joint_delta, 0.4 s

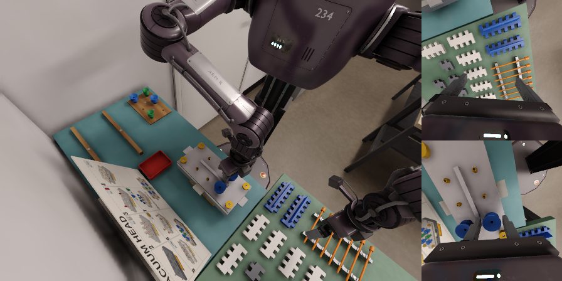R joints 85 7 -111 94 -69 -6 112, 388 26 124, 0 0 -100, -90 43 0, 48. L joints 110 68 -130 114 -68 -2 -172, 401 330 182, 0 0 -100, -82 57 0, 110. Torso joints 864. Base. Camera 690 57 740, -51 -23 -83, -53 84 9

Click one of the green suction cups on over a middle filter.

R516511516522481510510496 B500500500
